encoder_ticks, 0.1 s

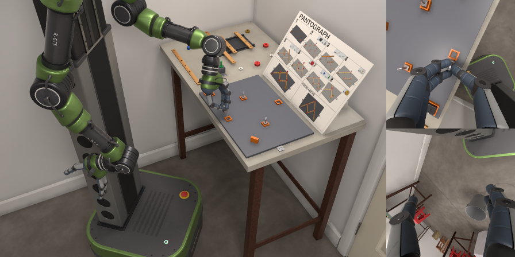R joints -14 -29 63 11 -105 14, -82 -238 718, -52 -11 -85, 85 -6 -52, 126, tips 0 -75 146, 12 74 147, -12 74 147. L joints -8 -25 107 32 -83 53, 335 136 860, 37 1 -93, -52 -83 -21, 0, tips 0 7 146, 12 -8 147, -12 -4 146. Torso joints 779. Base. Camera 608 -1019 1869, -23 69 -69, 96 29 -4
1888,1723,2764,2173,849,2209,126,0,-75,146,12,74,147,-12,74,147,1959,1767,3269,2413,1108,2657,0,0,7,146,12,-8,147,-12,-4,146,779,0,0,2048

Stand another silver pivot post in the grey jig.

1890,1723,2764,2172,848,2208,126,0,-75,146,12,74,147,-12,74,147,1942,1795,3233,2413,1118,2657,0,0,3,144,12,-3,145,-12,-3,146,779,0,0,2048
